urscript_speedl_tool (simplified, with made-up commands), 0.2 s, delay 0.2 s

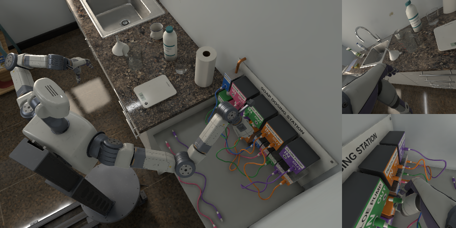R 345 1145 577, 40 78 49, 46 29 -84, 2, tips 13 34 125, 16 58 126, 7 45 63, -10 42 56, -22 42 51. L -526 1104 903, 0 100 0, -46 0 -89, 96, tips 15 12 123, 21 -106 124, 4 -106 125, -13 -107 122, -28 -104 102. Base. Camera 1375, -4 87 50, 100 4 0

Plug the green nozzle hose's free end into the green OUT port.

right: speedl(in_tool([0.011, 0.000, 0.008, -0.16, -0.07, 0.24]), a=5)
right: rq_move(255)
right: set_thumb([0.000, 0.000, 0.000])
right: set_index([0.000, 0.000, 0.000])
right: set_middle([0.000, 0.000, 0.000])
right: set_ring([0.000, 0.000, 0.000])
right: set_little([0.000, 0.000, 0.000])
left: speedl(in_tool([0.000, 0.000, 0.000, 0.00, 0.00, 0.00]), a=5)
left: rq_move(0)
left: set_thumb([0.000, 0.000, 0.000])
left: set_index([0.000, 0.000, 0.000])
left: set_middle([0.000, 0.000, 0.000])
left: set_ring([0.000, 0.000, 0.000])
left: set_little([0.000, 0.000, 0.000])
set_base([0.000, 0.000, 0.00])
